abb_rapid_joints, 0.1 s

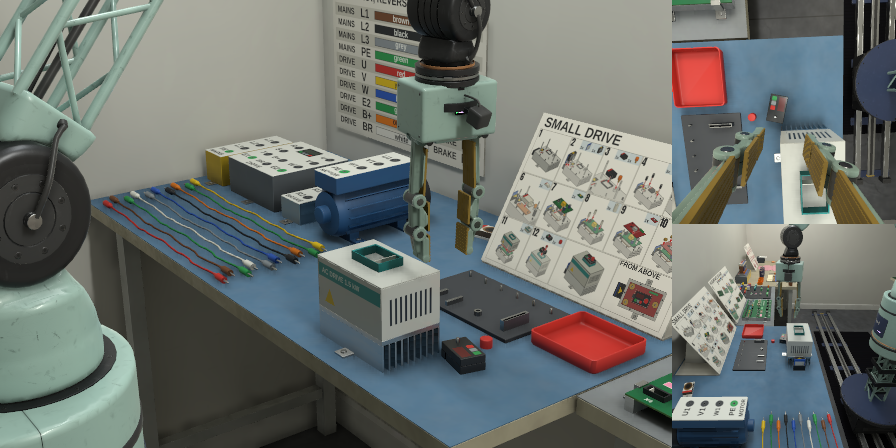R joints -8 35 117 2 28 108, 689 97 194, 0 1 -100, -98 20 1, 58. Torso joints 191. Base. Camera -235 -977 734, 53 78 -34, 82 -57 -3
MoveAbsJ [-7.9,34.8,117.4,1.8,28.0,107.6], vmax, fine, tool0;
g_MoveTo 58.2;
Set_torso [191.1];
Set_base [0.0,0.0,0.0];

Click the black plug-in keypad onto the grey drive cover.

MoveAbsJ [-6.0,36.7,116.8,-0.2,26.6,110.4], vmax, fine, tool0;
Set_base [0.0,0.1,0.0];
